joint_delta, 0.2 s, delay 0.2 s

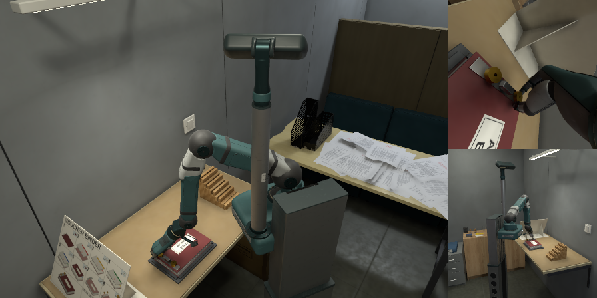R joints -75 55 117 -37 -39, 207 503 65, 43 12 -90, -26 96 1, 7, tips 13 31 124, 16 62 125, 7 44 72. Torso joints 879. Base. Camera -771 536 1188, 79 -28 -54, -36 -93 -4

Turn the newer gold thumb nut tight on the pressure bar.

R525483465629826493t506527489i505474488m500500495 B500500500
